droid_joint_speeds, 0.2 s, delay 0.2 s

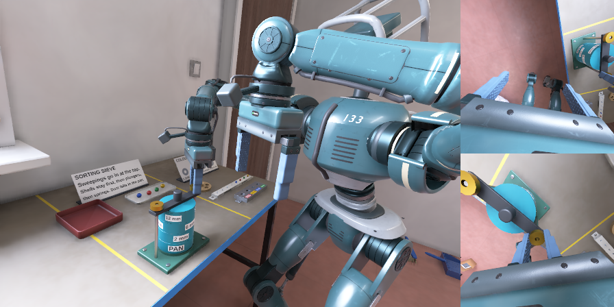R joints 104 30 -103 95 -78 84 69, 473 -108 159, 0 0 -100, -10 -100 0, 27. L joints 116 36 -95 94 -68 99 -121, 457 150 291, 0 0 -100, 0 -100 0, 110. Torso joints 308. Base. Camera 690 461 439, -46 -84 -28, -88 46 10

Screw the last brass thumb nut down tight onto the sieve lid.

[0.06, -0.02, -0.09, -0.02, 0.08, -0.06, 1.94, 0.80, 0.00, 0.00, 0.00, 0.00, 0.00, 0.00, 0.00, 0.00, 0.000, 0.000, 0.000, 0.00]
